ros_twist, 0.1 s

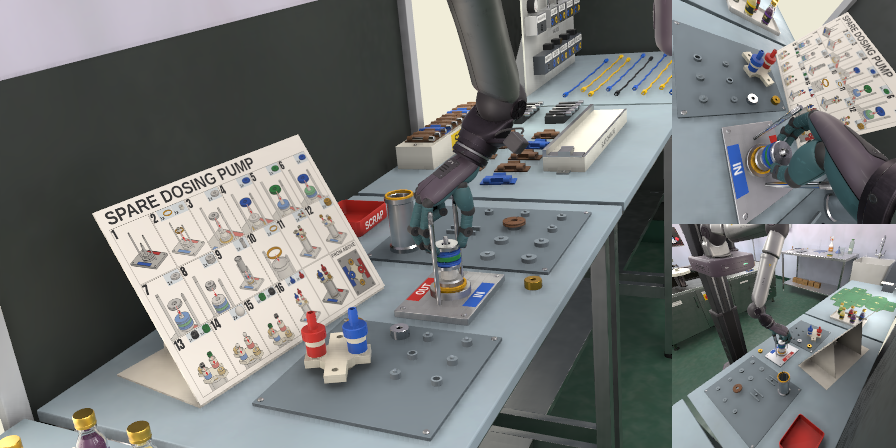R 485 4 897, 3 -2 -100, 71 70 0, 34, tips 15 22 124, 24 70 125, 6 71 125, -10 42 56, -22 42 51. Base. Camera -12 1119 1369, 50 -80 -32, -86 -49 -13

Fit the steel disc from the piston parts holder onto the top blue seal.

twist: {linear: {x: 0.000, y: 0.000, z: 0.000}, angular: {x: 0.00, y: 0.00, z: 0.00}}
gripper: {position: 0.036}
thumb: {thumb_x: -0.001, thumb_y: -0.033, thumb_z: 0.001}
index: {index_x: -0.001, index_y: 0.021, index_z: 0.002}
middle: {middle_x: 0.000, middle_y: 0.026, middle_z: 0.001}
ring: {ring_x: 0.000, ring_y: 0.000, ring_z: 0.000}
little: {little_x: 0.000, little_y: 0.000, little_z: 0.000}
cmd_vel: {linear: {x: 0.000, y: 0.000}, angular: {z: 0.00}}
